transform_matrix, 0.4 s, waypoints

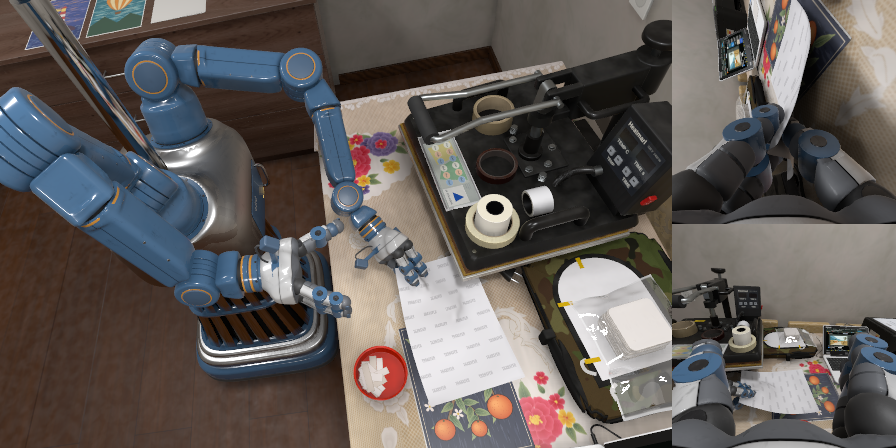R 390 -404 380, 100 -3 -7, -3 -100 1, 115, tips 0 -72 116, 15 70 117, -15 70 117. L 529 -302 91, 53 -74 -42, -41 21 -89, 0, tips 0 5 116, 16 -9 120, -17 -8 119. Camera 456 -760 1053, -7 54 -84, 98 -10 -15
right matrix: 0.071 -0.033 0.997 0.390 0.005 -0.999 -0.034 -0.404 0.997 0.007 -0.070 0.380; gripper: 0.115; thumb: 0.000 -0.072 0.116; index: 0.015 0.070 0.117; middle: -0.015 0.070 0.117
left matrix: -0.740 -0.413 0.531 0.529 -0.644 0.206 -0.737 -0.302 0.195 -0.887 -0.418 0.091; gripper: 0.000; thumb: 0.000 0.005 0.116; index: 0.016 -0.009 0.120; middle: -0.017 -0.008 0.119

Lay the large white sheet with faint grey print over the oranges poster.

right matrix: 0.070 -0.033 0.997 0.390 0.005 -0.999 -0.033 -0.404 0.998 0.007 -0.070 0.380
left matrix: -0.824 -0.350 0.446 0.534 -0.560 0.384 -0.734 -0.363 0.086 -0.854 -0.512 0.066; thumb: 0.000 -0.003 0.111; index: 0.015 -0.003 0.117; middle: -0.016 -0.003 0.117
